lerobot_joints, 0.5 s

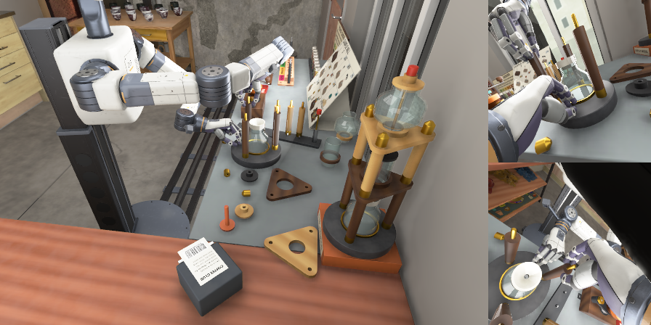R joints 91 7 -85 55 123 -111 -112, 531 -15 193, -1 1 -100, -98 20 1, 20, tips 16 28 125, 24 63 126, 7 63 126, -10 41 66, -22 40 59. L joints 45 15 -92 114 -29 -93 101, 479 -66 47, 59 -22 -77, -81 -13 -58, 3, tips 16 -38 124, 24 -56 126, 6 -56 125, -10 -40 66, -22 -39 60. Torso joints 633. Base. Camera 425 -1056 710, 7 79 -61, 100 -9 0
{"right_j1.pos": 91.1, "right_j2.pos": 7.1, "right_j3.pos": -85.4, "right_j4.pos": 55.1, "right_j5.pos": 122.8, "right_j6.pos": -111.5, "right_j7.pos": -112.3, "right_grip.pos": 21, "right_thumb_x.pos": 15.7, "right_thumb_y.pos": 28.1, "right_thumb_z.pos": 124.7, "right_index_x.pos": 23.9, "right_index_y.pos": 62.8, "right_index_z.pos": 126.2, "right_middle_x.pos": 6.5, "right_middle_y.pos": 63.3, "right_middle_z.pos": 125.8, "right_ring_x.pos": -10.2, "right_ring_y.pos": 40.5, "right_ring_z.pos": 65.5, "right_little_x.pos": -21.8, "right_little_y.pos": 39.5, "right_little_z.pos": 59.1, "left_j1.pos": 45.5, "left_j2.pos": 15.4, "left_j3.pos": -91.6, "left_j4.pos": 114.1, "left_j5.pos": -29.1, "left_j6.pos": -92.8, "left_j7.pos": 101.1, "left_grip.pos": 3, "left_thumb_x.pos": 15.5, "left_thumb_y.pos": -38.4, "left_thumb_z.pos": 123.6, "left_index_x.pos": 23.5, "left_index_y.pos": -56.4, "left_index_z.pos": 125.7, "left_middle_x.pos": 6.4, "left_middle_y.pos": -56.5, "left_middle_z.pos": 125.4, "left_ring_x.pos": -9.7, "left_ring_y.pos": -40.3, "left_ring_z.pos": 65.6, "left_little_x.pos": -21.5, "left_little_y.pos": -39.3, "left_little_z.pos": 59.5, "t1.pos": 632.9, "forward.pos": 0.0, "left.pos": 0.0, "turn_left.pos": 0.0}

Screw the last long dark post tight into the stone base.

{"right_j1.pos": 91.2, "right_j2.pos": 13.5, "right_j3.pos": -85.7, "right_j4.pos": 62.5, "right_j5.pos": 125.7, "right_j6.pos": -99.7, "right_j7.pos": -95.1, "right_grip.pos": 3, "right_thumb_x.pos": 16.4, "right_thumb_y.pos": 41.7, "right_thumb_z.pos": 120.8, "right_index_x.pos": 22.8, "right_index_y.pos": 55.3, "right_index_z.pos": 123.6, "right_middle_x.pos": 6.0, "right_middle_y.pos": 57.6, "right_middle_z.pos": 122.9, "right_ring_x.pos": -10.2, "right_ring_y.pos": 40.5, "right_ring_z.pos": 61.7, "right_little_x.pos": -20.6, "right_little_y.pos": 40.5, "right_little_z.pos": 55.7, "left_j1.pos": 45.3, "left_j2.pos": 15.4, "left_j3.pos": -91.7, "left_j4.pos": 113.6, "left_j5.pos": -28.8, "left_j6.pos": -92.5, "left_j7.pos": 101.2, "left_grip.pos": 20, "left_thumb_x.pos": 12.3, "left_thumb_y.pos": -22.5, "left_thumb_z.pos": 127.6, "left_index_x.pos": 23.6, "left_index_y.pos": -56.3, "left_index_z.pos": 125.1, "left_middle_x.pos": 6.4, "left_middle_y.pos": -56.1, "left_middle_z.pos": 125.4, "left_ring_x.pos": -9.7, "left_ring_y.pos": -40.4, "left_ring_z.pos": 64.8, "left_little_x.pos": -21.4, "left_little_y.pos": -39.3, "left_little_z.pos": 59.5, "t1.pos": 632.2, "forward.pos": 0.0, "left.pos": -0.1, "turn_left.pos": 0.0}
